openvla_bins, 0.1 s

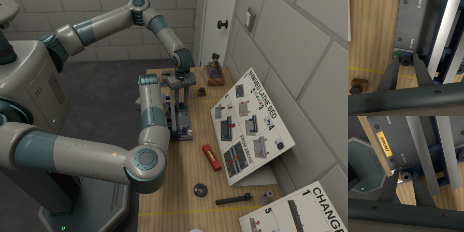R -88 64 937, 0 70 71, 90 31 -31, 34. L 38 -63 1060, 1 70 71, -93 27 -26, 34. Base. Camera 769, 0 -70 -72

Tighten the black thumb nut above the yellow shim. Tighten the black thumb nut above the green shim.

128 128 128 128 100 99 69 128 128 128 127 99 98 67 128 128 128
